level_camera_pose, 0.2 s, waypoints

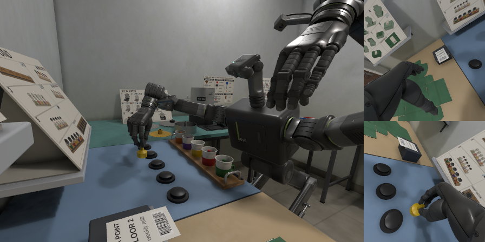R -142 224 611, -3 100 -7, -35 -8 -93, 5, tips 14 36 124, 24 56 126, 6 56 125, -10 41 61, -22 40 55. L 202 24 314, -1 100 0, 82 0 57, 96, tips 15 12 123, 21 -106 124, 4 -106 125, -13 -107 122, -28 -104 102. Base. Camera 327, 1 21 98, 100 -3 0
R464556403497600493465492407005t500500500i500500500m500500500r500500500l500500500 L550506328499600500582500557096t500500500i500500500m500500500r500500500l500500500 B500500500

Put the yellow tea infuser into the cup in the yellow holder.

R482545411499600492493492401000t501507499i499496499m500499499r500500499 L551506328500600500582500557096
